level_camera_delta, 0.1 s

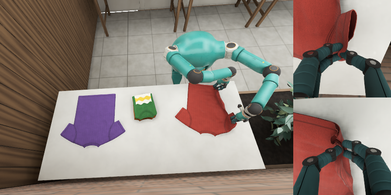R 558 1107 607, 1 100 -1, 100 -1 5, 0, tips 0 -8 144, 12 8 146, -12 8 145. L 614 1083 314, -1 100 -2, 100 1 4, 0, tips 0 3 141, 12 -7 144, -12 -7 144. Base. Camera 1963, -3 90 43, 100 4 0

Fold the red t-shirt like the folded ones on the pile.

R501503499500500500500t500508496i500493497m500493497 L513504501t500479487i500519490m500519490 B500500500
